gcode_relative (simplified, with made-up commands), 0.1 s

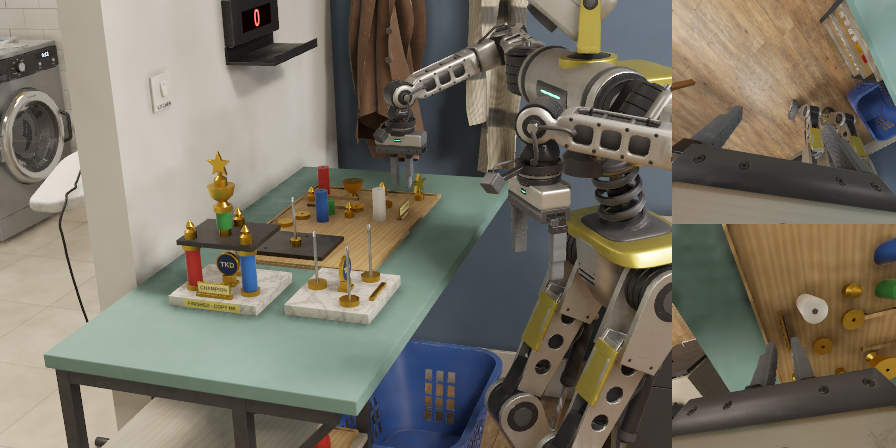R 232 -506 91, 0 1 -100, 79 -62 0, 20. L 308 351 229, 0 0 -100, 0 -100 0, 110. Base. Camera 937 1616 793, -23 -91 -34, -96 26 -5

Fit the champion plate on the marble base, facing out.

T1 G91 G1 X-0.4 Y-0.4 Z-6.9
